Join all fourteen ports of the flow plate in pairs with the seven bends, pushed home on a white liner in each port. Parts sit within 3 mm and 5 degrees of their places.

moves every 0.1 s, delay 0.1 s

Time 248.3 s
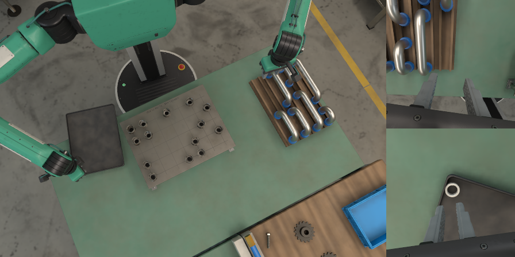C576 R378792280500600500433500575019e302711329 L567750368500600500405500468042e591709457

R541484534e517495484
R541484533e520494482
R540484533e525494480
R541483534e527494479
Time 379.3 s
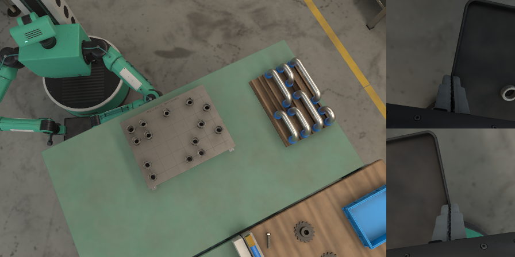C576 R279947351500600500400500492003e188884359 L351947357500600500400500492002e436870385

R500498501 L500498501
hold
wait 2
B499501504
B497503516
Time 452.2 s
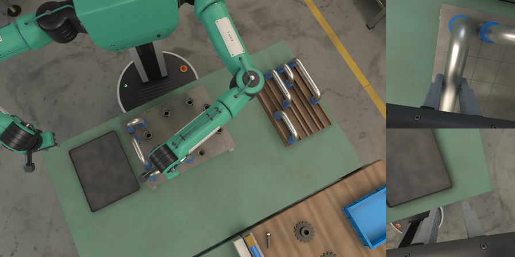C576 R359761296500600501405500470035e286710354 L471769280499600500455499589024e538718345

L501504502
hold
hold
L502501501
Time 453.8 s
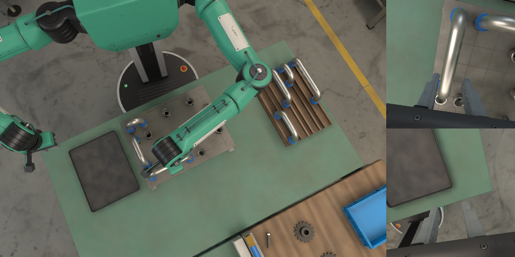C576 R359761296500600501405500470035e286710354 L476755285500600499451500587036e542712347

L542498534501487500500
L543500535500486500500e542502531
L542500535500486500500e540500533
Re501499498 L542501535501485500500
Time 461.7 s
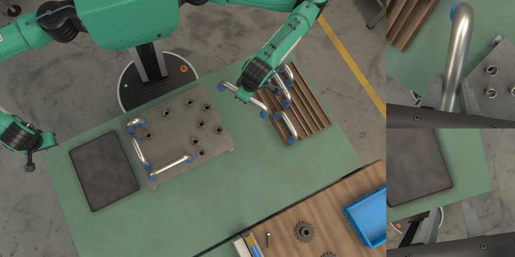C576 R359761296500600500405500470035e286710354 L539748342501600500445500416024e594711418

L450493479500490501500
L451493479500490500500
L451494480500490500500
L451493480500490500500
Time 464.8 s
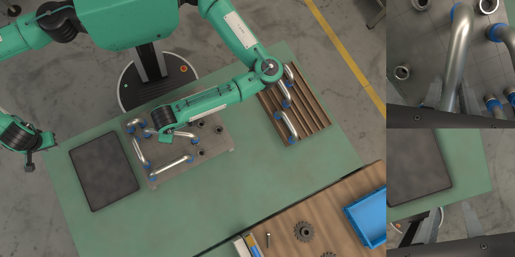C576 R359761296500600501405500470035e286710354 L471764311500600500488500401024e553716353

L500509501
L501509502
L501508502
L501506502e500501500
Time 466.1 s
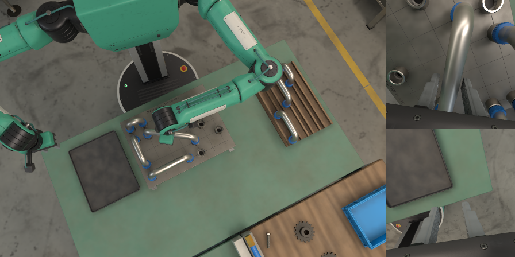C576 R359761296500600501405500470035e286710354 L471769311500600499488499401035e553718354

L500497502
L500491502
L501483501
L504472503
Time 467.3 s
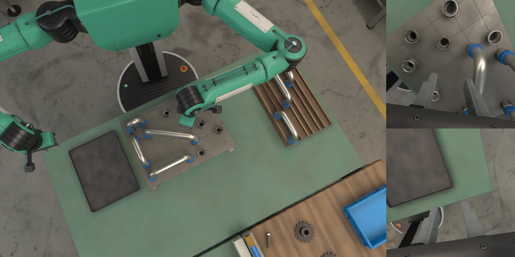C576 R359761296500600500405500470035e286710354 L493755325500600500470500405042e573711371

L547505529500512500500
L546507529501512500500
L546508529501512499500
L546508529500512499500e521499555
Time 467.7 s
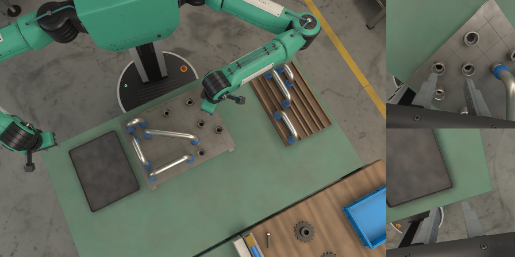C576 R359761296500600501405500470035e286711354 L513757338499600500452499412042e587713394

L546507529500512500500
L546508529500512500500
L546508529500512500500
L545507529500512500500
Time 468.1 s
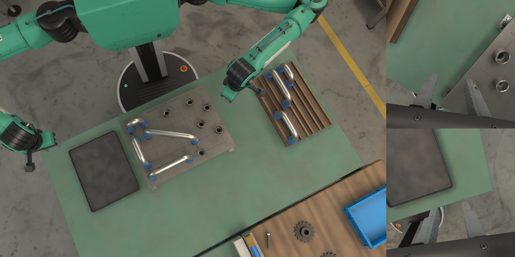C576 R359761296500600501405500470035e286710354 L533761350500600500437500422042e594713420

L545508529500512499500
L545508529500512499500
L546507528500512500500
L546507528500512500500
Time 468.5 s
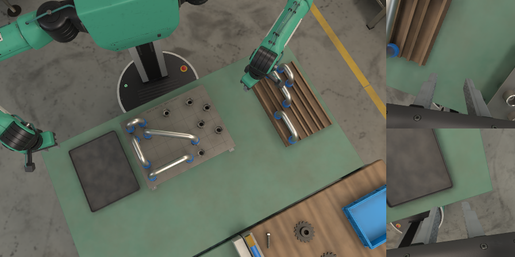C576 R359761296500600501405500470035e286710354 L553765363500600500424500435042e595712446

L545508529500512499500
L543508528500511499500
L540509526500509499500
L529511518500506500500
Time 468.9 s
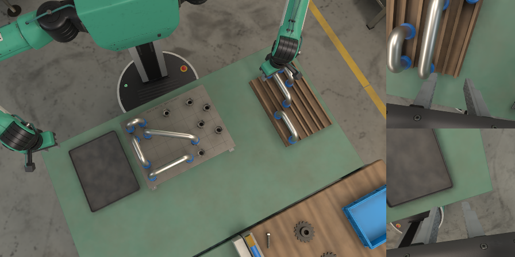C576 R359761296500600500405500470035e286710354 L573768375500600500414500450042e591708466

L517511511
L507506505500501499500
hold
hold
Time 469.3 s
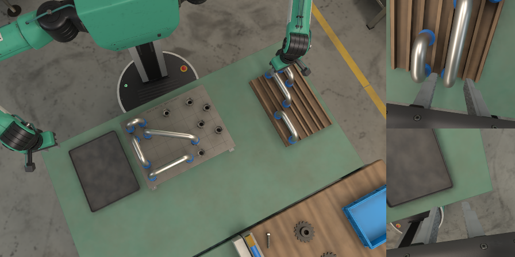C576 R359761296500600500405500470035e286710354 L582773381500600500411500455042e589707473

hold
hold
hold
L498500500
hold
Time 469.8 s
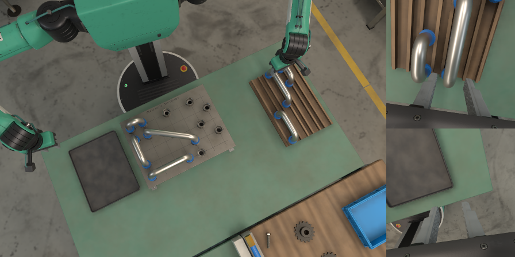C576 R359761296500600500405500470035e286710354 L582773381500600500411500455042e589707473

hold
hold
L502504497
L505510491
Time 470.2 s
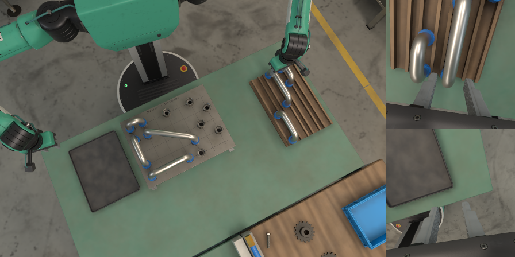C576 R359761296500600500405500470035e286710354 L581773380500600500411500455042e589707472

L510517482
L512522476500501500500
L509520480
L505514490
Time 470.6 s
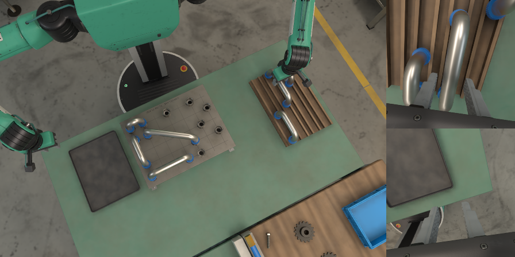C576 R359761296500600501405500470035e286710354 L586781372500600500410500456042e592709464

L502507497
L500502500
hold
L500500501500500500460
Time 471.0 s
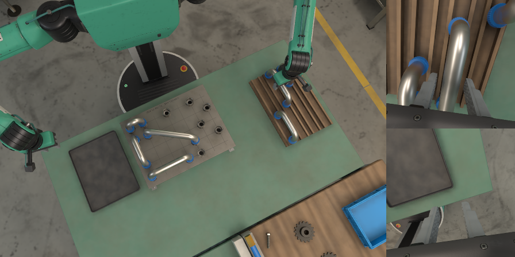C576 R359761296500600500405500470035e286710354 L587784370500600500410500456042e593711461

L500500501500500500460
L499499501500500500470
hold
L499497501
L499490501
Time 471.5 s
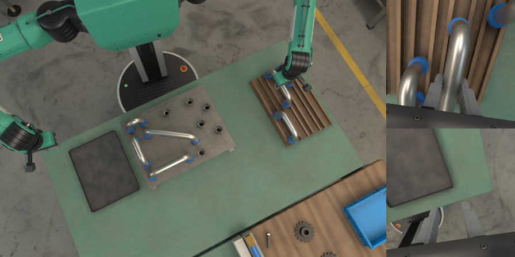C576 R359761296500600501405500470035e286710354 L587784370500600500410500456024e593711461

L498480500
L493465498500499500500
L488453496500498500500
L481451493500497500500
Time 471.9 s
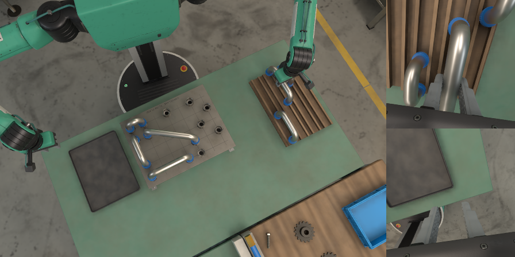C576 R359761296500600500405500470035e286710354 L585773369500600500411500455024e592710461

L474457491500495500500
L464472488500492500500
Re501501499 L455487485500490500500e506501470
L449495483500489500500e507501463
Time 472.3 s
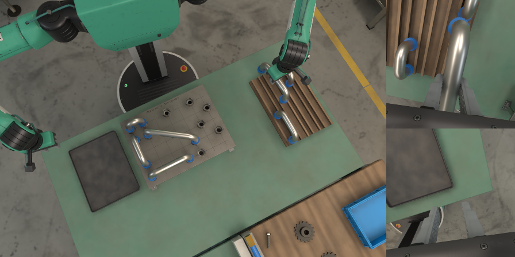C576 R359761296500600500405500470035e286710354 L572759365500600500416500446024e594710456

L447498482500488500500e505502458
L446500483500488501500e503504455
Re500497498 L446499483500488501500e501504450
L446500483500488500500e498505447
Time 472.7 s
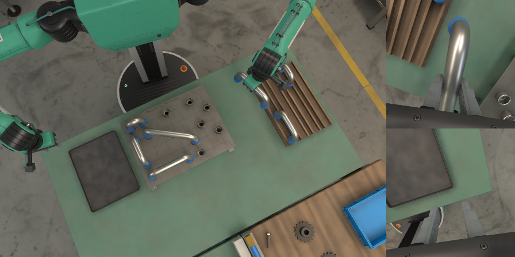C576 R359761296500600501405500470035e286711354 L549759356500600500427500432024e596711438

L447500483499488500500e494504445
L447500483499488501500e489504443
L447500483500488501500e486505442
L447500483500488501500e480504440
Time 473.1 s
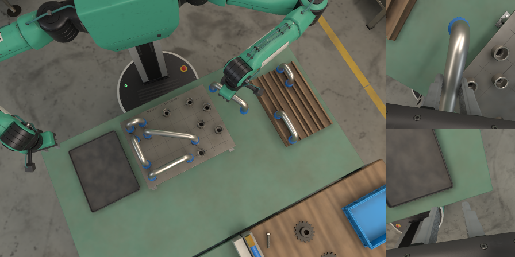C576 R359761296500600500405500470035e286710354 L526759348500600500441500419024e593713414

L447500483500488500500e476502440
L447500483500489500500e473501442
L447500483499489501500e471502447
L449500484499489501500e467502450
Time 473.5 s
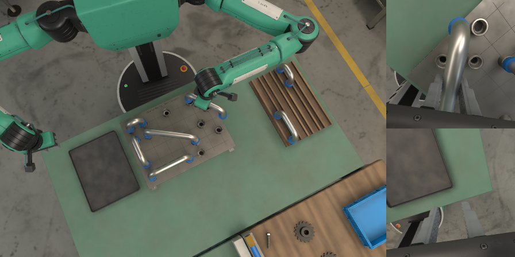C576 R359761296500600501405500470035e286710354 L502760339501600500456501410024e584714388

L452501485500490500500
L464503489500493500500
L478503493
L491502498499499501500
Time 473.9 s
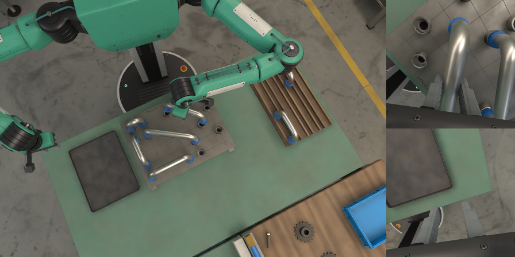C576 R359761296500600501405500470035e286711354 L484761333501600500468501405024e570715368

hold
hold
hold
hold
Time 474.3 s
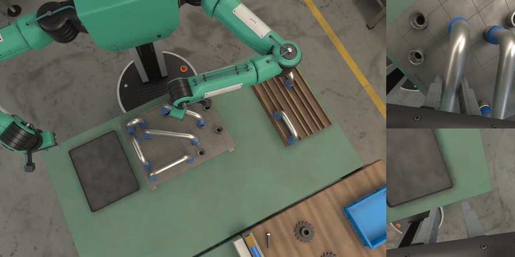C576 R359761296500600500405500470035e286711354 L483762332500600500468500405024e568716367

hold
L502498502
hold
hold
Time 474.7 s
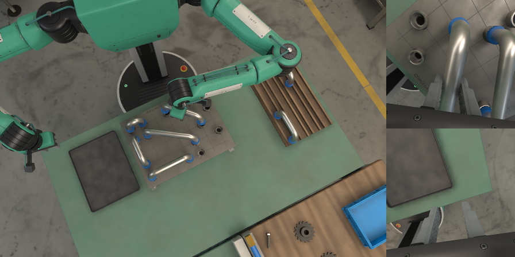C576 R359761296500600501405500470035e286711354 L483762332500600500468500405024e568716367

hold
L501503501
L501508501
L501511502
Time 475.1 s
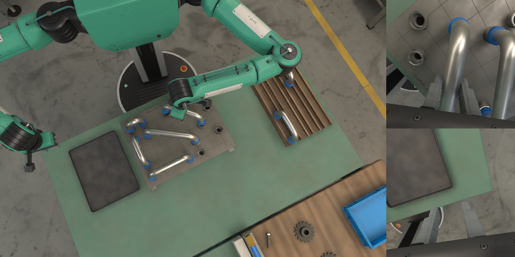C576 R359761296500600501405500470035e286711354 L483763332500600500468500405024e568716367

L501510502
L501509501
L500508501
L500508502
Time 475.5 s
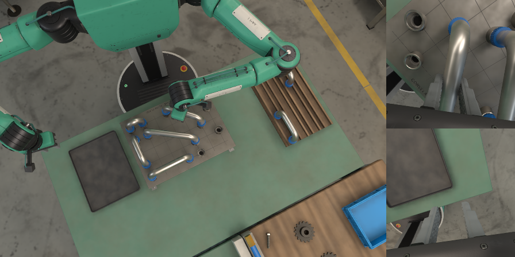C576 R359761296500600501405500470035e286711354 L483768332500600500468500405024e569719367

L501506502
L501504502
hold
hold
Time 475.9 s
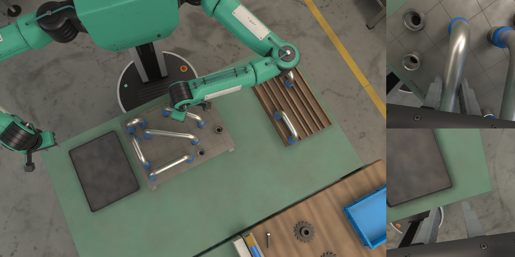C576 R359761296500600500405500470035e286711354 L483769332500600499468499405024e569720368

L501501501
L501500501501500500511
L501499502
L501499502
hold
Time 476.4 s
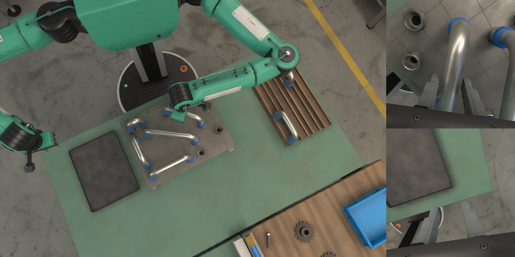C576 R359761296500600501405500470035e286711354 L483769332500600500468500405035e568720367

L500498501
L500491501
L501482501
L504472501
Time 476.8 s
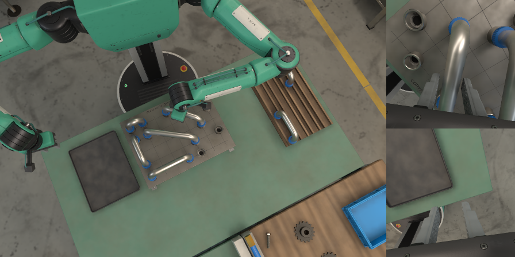C576 R359761296500600501405500470035e286711354 L483768332500600500468500405035e568719367

L509466501500501500500
L522474502500504500500e515483515
L536486501500506500507
L547494501500509500500
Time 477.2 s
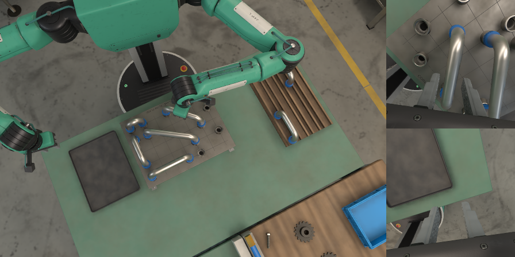C576 R359761296500600501405500470035e286710354 L487756332500600500466500406035e571713370

L552498501500511500500
L554500501500512500500
L554501500500512500500
L554504500499512500500
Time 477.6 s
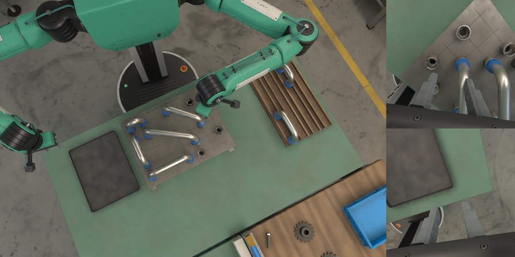C576 R359761296500600501405500470035e286710354 L509755332500600500452500413042e583712387

L554507501499512499500
L553509501500512499500
L553510501500512499500
L553511501500512500500
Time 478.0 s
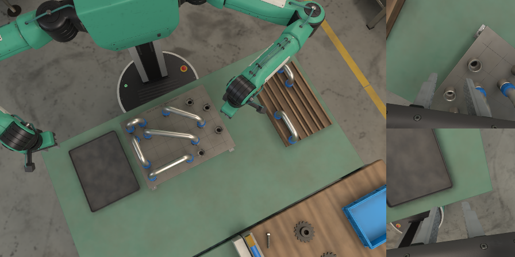C576 R359761296500600500405500470035e286710354 L533758333500600500436500423042e591714404

L553511501500511500500e507500527
L553511500499511499500e506499525
L552511500499512499500e504500520
L552511501500512499500e503500517
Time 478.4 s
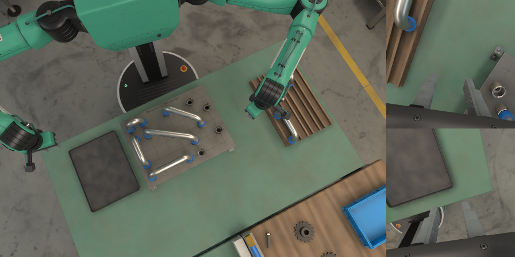C576 R359761296500600500405500470035e286710354 L556763333500600500424500435042e594714417

L552511501500512499500
L551512501500511500500
L547513501500509500500
L533512500499506499500
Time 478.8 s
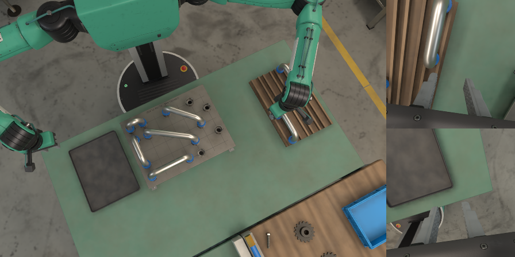C576 R359761296500600500405500470035e286710354 L579768333499600500413500450042e595715424

L518511500
L507506501
hold
L499499501500500500500
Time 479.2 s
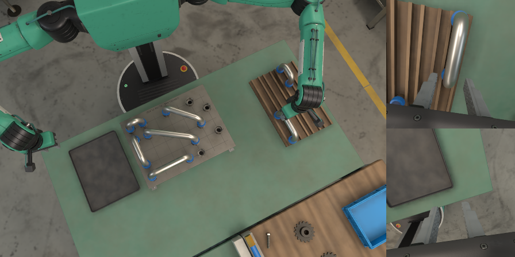C576 R359761296500600500405500470035e286710354 L589773333500600500411500455042e595716426

hold
L500500500
L501504497
L502509494
L505516488500501500500
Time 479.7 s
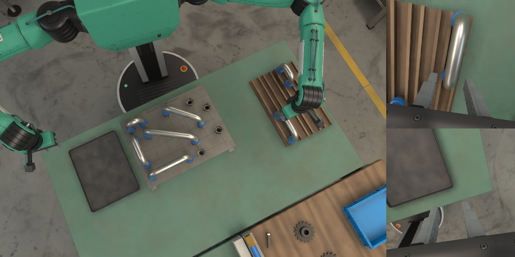C576 R359761296500600500405500470035e286710354 L589774332500600500411500455042e595716425

L508521484
L507519487
L504513494
L501506498
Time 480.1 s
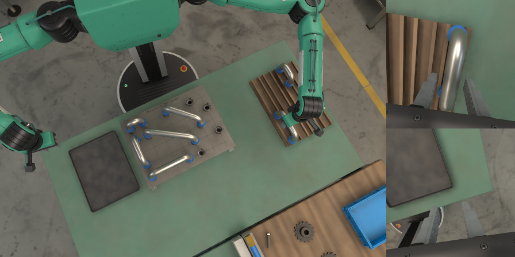C576 R359761296500600501405500470035e286710354 L592782326499600500410500455042e594719419

L499502500
hold
L500500501
L500500501500500500460
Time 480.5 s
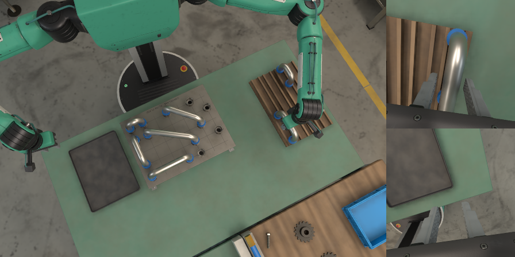C576 R359761296500600500405500470035e286710354 L592784325500600500410500455042e594720418

L500499501500500500460
L500499502500500500460
hold
L500497501
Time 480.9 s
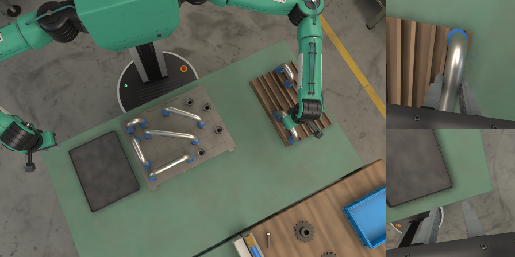C576 R359761296500600501405500470035e286710354 L593784326500600500410500455024e594720418

L498491500e500494498
L495483500500501500500
L485476498500505500500
L472474495499510500500
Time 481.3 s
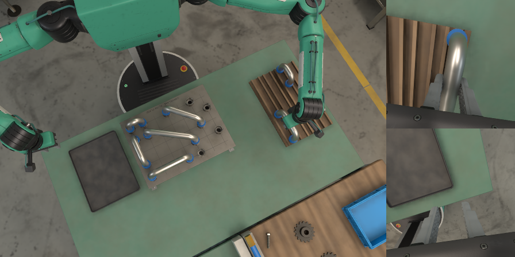C576 R359761296500600501405500470035e286710354 L591780325500600500410500456024e594718418

L462477492499514500500
L456482492500517500500
L453485491500518500500
L453486491500518500500e494495476
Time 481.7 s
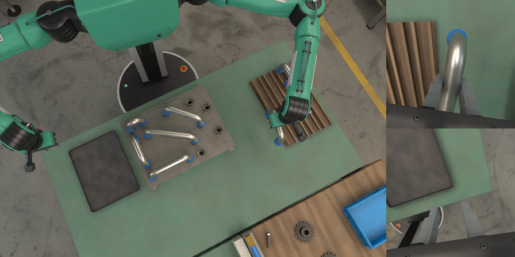C576 R359761296500600501405500470035e286710354 L574771322500600500402500478024e593717414

L454486491500518500500
L455485492500519500500
L454486492500519501500
L454487492500518501500
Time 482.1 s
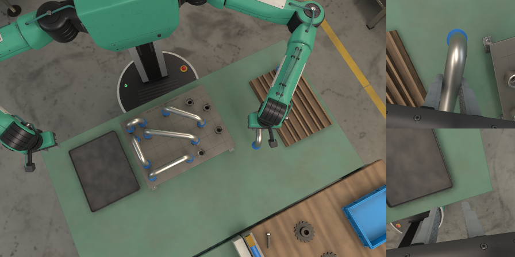C576 R359761296500600501405500470035e286710354 L554765317500600500400500507024e591715404

L454488492500518500500
L454490492500519500500
L455493492500519500500e485498470
L455495492500518501500e483496469
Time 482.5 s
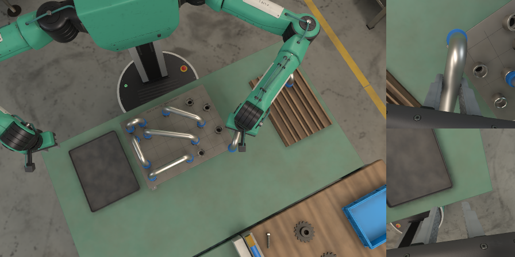C576 R359761296500600501405500470035e286710354 L534762313500600500406500534024e585715391

L454497492500517501500
L457498493500516500500
L467500495499512500500
L478502497499507500500
